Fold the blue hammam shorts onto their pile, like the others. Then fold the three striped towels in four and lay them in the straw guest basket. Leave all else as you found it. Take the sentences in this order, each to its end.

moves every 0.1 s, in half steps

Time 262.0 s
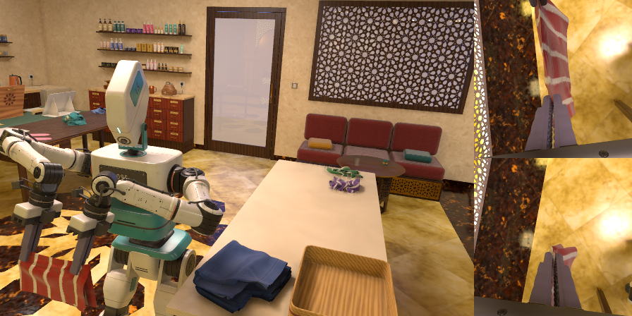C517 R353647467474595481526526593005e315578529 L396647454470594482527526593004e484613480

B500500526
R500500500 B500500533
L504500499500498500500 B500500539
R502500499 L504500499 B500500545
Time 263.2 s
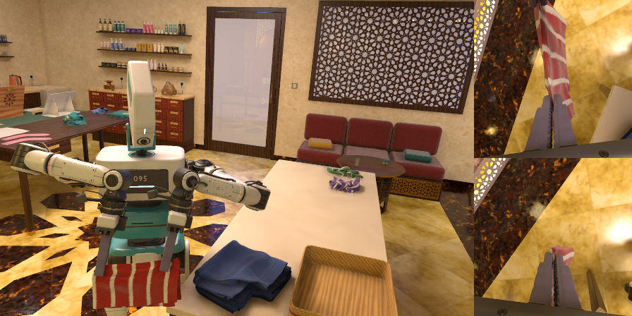C517 R416647454486595471479526594005e353578492 L459647463481594470480526594004e525613527

B500500581
B500500582
B500500583
B500500584
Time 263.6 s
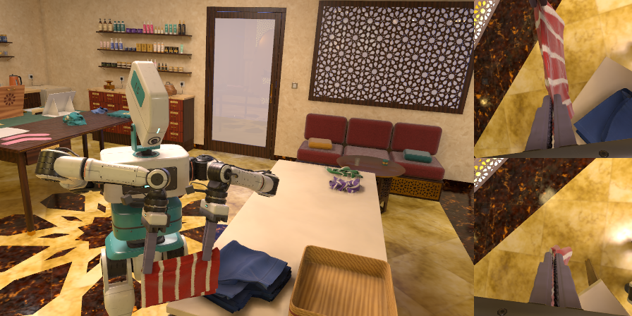C517 R448647459493595468457526586004e377578480 L487647479489594466457526586004e535613558

B500499584
B500500583
L501500502 B500500582
B500500580
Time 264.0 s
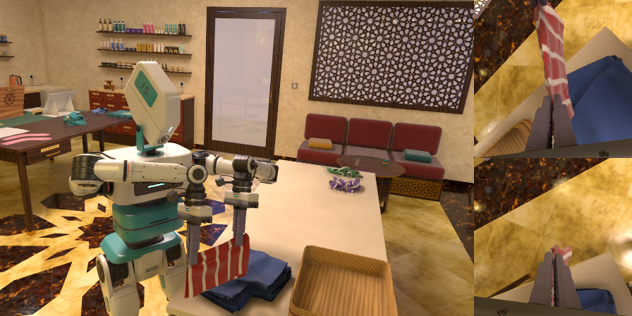C517 R478647473502595468436526573004e405578475 L511647502498594465437526573004e538613590

B500500577
B500500574
B500500571
B500500568
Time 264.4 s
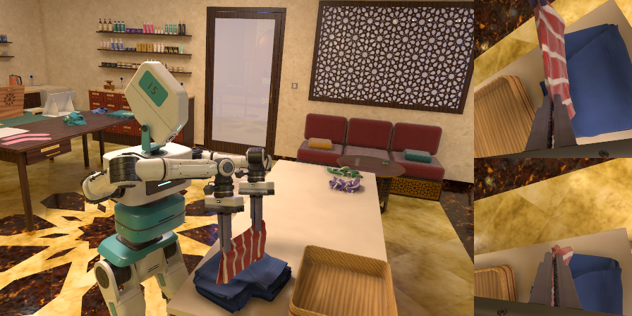C517 R501647491509595469421526556004e429578477 L527647527506594465422526556004e533613619

B500500563
B500500558
B500500553
B500500547
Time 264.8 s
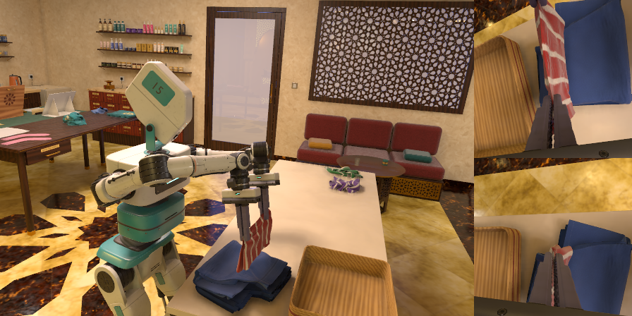C517 R515647508514595471413526543004e448578482 L535647547512594467414526543004e525613641

L500500500 B500500541
R498500497 B500500535
B500500529
B500500523
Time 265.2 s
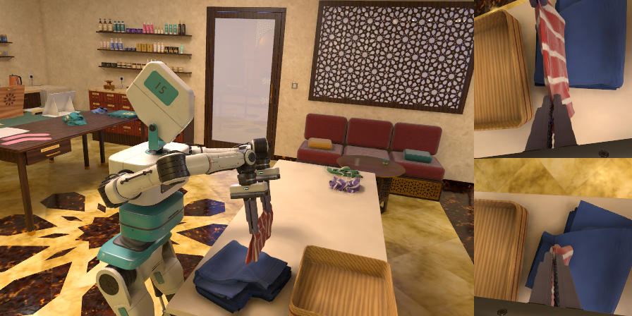C517 R524647522518595473409526531004e459578487 L538647563516594469409526532004e518613653

B500500516
R499500496498502501500 L500500500 B500500509
hold
hold
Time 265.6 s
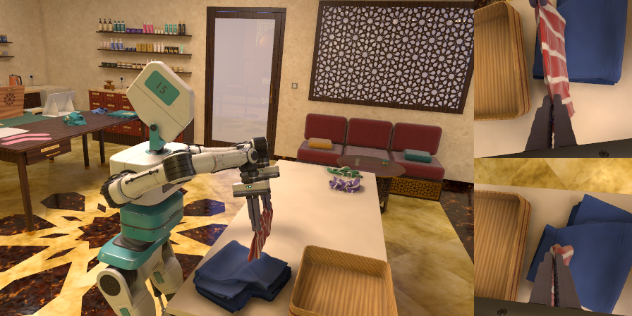C517 R526647525518595473408526529004e463578489 L539647567517594469408526529004e515613656

R500500500500500500500 L500500500500500500500
hold
hold
hold
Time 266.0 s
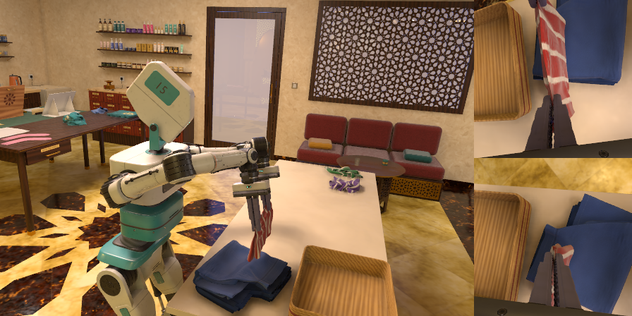C517 R526647525518595473408526529004e462578489 L539647567517594469408526529004e515613656

hold
hold
hold
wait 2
B504500501
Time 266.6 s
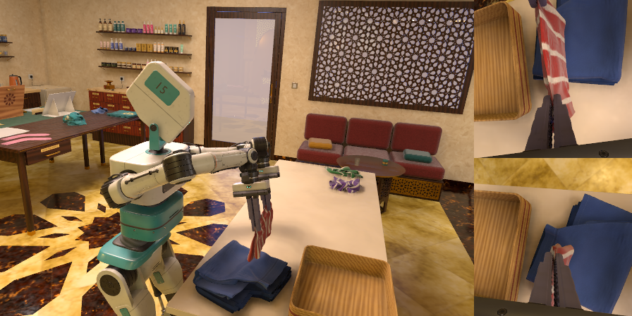C517 R526647525518595473408526529004e462578489 L539647567517594469408526529004e515613656

B515500501
B527500500
B532500500
B525500500
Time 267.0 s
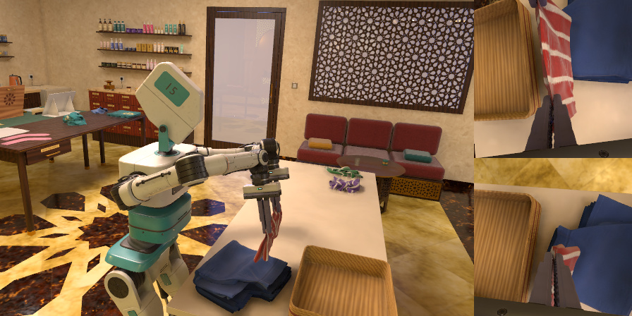C517 R535647522518595473408526529004e472578486 L548647564517594469408526529004e524613654

B511500500
hold
hold
hold
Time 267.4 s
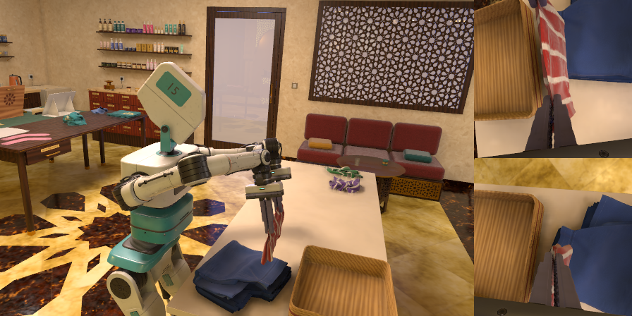C517 R538647522518595473408526529004e474578485 L550647564517594469408526529004e527613653

hold
hold
hold
R500500500 L500500500
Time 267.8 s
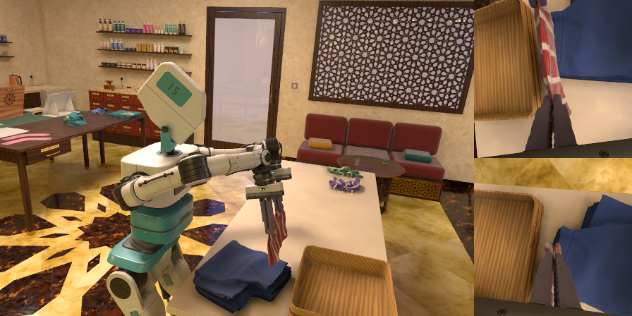C517 R538647522518595473408526529004e474578485 L550647564517594469408526529004e527613653

hold
R500498500 L500498500
Re496508501 Le500506497
Re494516502 Le501512494
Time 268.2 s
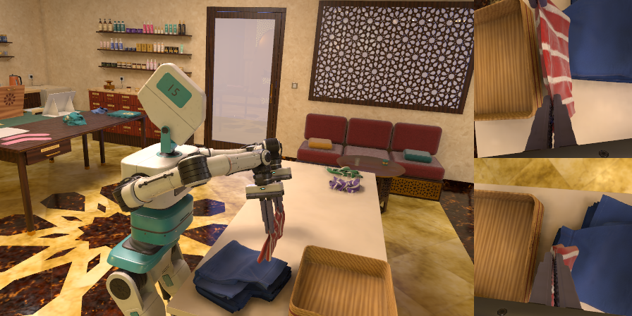C517 R538647522518595473408526529004e474578485 L551647564517594469408526529004e527614652

Re495520503 Le501516494
Re493520505 Le500514493
Re493522505 Le500516493
Re493522505 Le500516493
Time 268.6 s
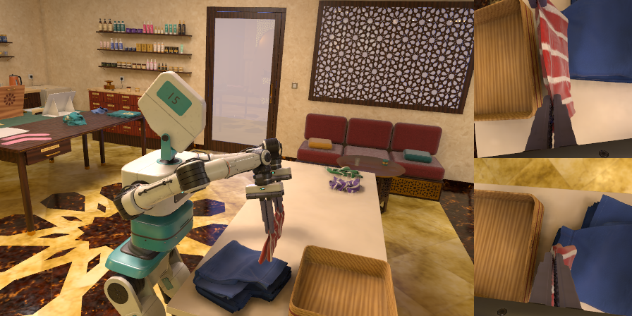C517 R538647522518595473408526529004e473583486 L550647564517594469408526529004e527617651

Re495518506 L501500502e500514493
R500502500e495516503 Le499512496
Re497510502
hold
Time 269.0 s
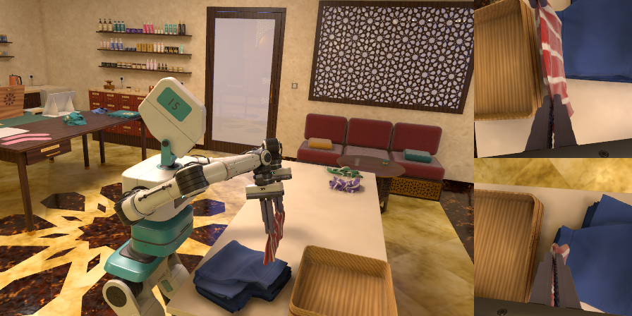C517 R538647522518595473408526529004e472587487 L551647564517594469408526529004e527620650

hold
hold
L500502500
hold
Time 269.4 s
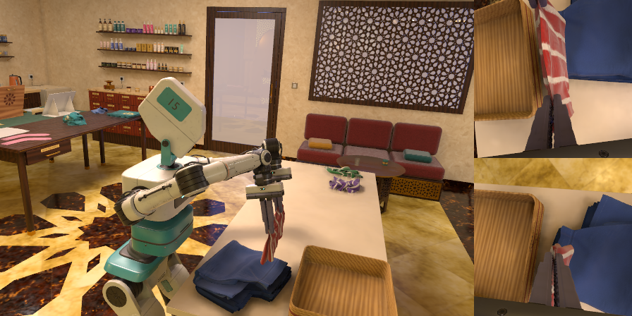C517 R538647522518595473408526529004e472587487 L551647564517594469408526529004e527620649

hold
hold
hold
hold
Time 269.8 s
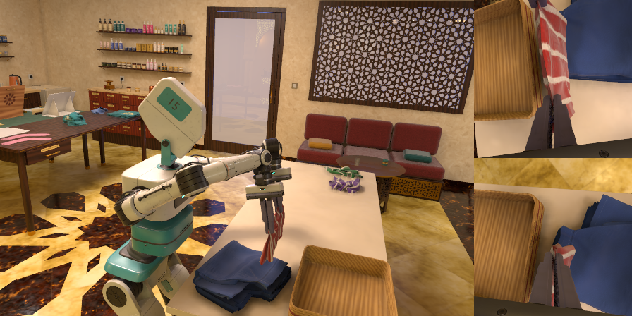C517 R538647522518595473408526529004e472587488 L551647564517594469408526529004e527620649

hold
hold
hold
hold
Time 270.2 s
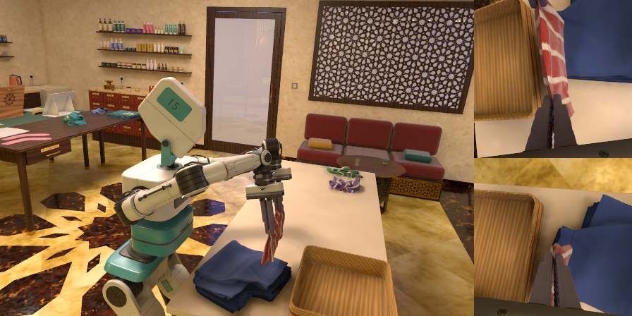C517 R538647522518595473408526529004e472587488 L551647564517594469408526529004e527620649

hold
hold
hold
hold
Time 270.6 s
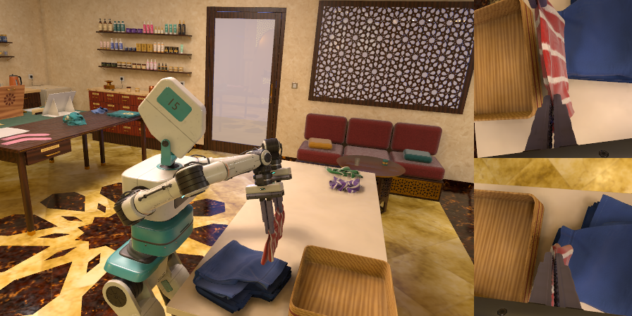C517 R538647522518595473408526529004e472587488 L551647564517594469408526529004e527620649

hold
hold
hold
hold
R500500497 L502500499
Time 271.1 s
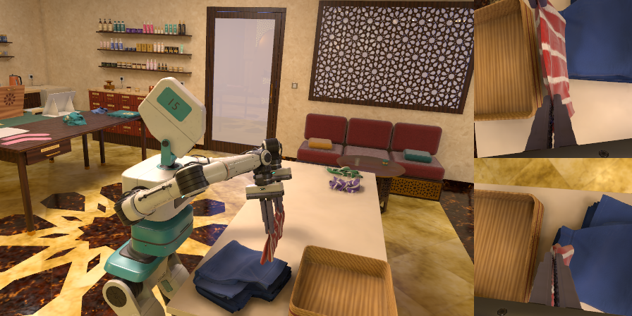C517 R538647522518595473408526529004e472587488 L551647564517594469408526529004e527620649

R504500495 L505500497
R510500493499500498500 L508500494499500498500
R513498491 L513498494
R516498488500500497500 L517498490500500497500
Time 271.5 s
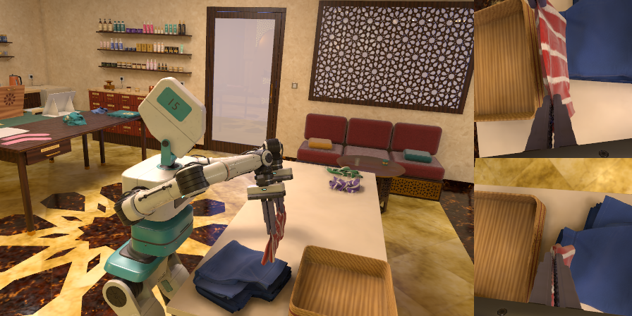C517 R540647521519594473408526529004e472587488 L552647562517593468408527529004e527620648

R520498486499500496500 L522498487499500496500
R525498480498500494500 L526498482498500494500
R529498479497500495500 L531498481498500494500
R534498476497500495500 L535498477498500494500
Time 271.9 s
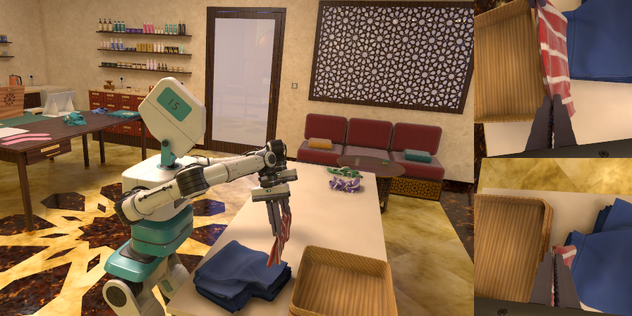C517 R545646517522594472409530529004e473588487 L558646559520592468409530529004e528619645

R538498473497502492500 L540498474497500492500
R541500471498502490500 L545498473496500491500
R545500470498500490500 L546498472498500490500
R548498471496500491500 L548498471496500488500
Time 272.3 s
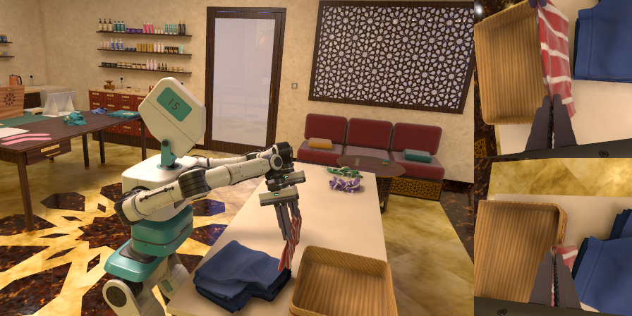C517 R554646511527592470411536530004e474590487 L567646553525591466411535529004e529619639

R548498471495500489500 L550498470496500488500
R546498472495500489500 L549498473496500488500
R546498472496500488500 L550498474496500488500
R548498474496500488500 L550498474496500488500
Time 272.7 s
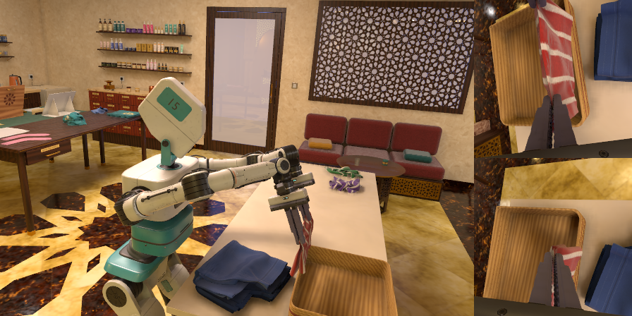C517 R564646504533588467414543529004e476592489 L577646546532587464414543529004e529619633

R549500475496500488500 L550498477496500488500
R548500478496500488500 L548498478495500486500
R548500478496500488500 L548500478495500486500e500498483
R548500478495500486500 L549500480495500486500e498496487
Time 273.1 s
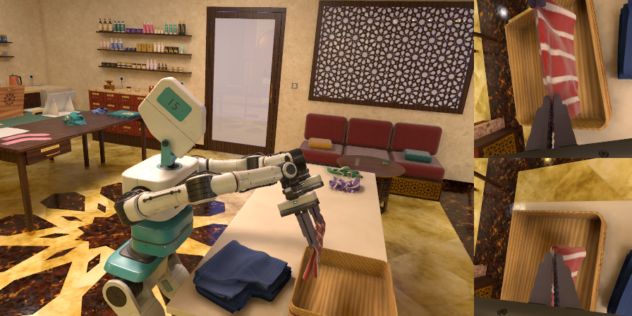C517 R573646500540585466418550528004e479595491 L586646541538584461418550528004e528619628

R548500481495500486500 L551498481495500486500e498498484
R549500483495500486500 L550500484495500486500e501506480
R550502484495500486500 L551502486495500486500e501508480
R552512483495500486500 L553510485494500485500e501510484
